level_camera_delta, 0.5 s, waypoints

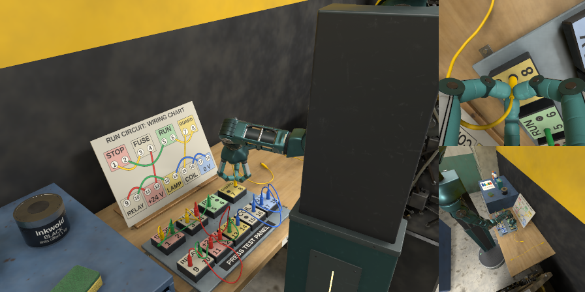R 27 690 992, -1 100 1, -19 1 -98, 4, tips 0 -11 137, 9 5 135, -9 5 135. Base. Camera 757, -2 48 87, 100 4 0

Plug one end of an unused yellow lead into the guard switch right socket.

R501515499499500499496t500508495i491495495m508495495 B500500500
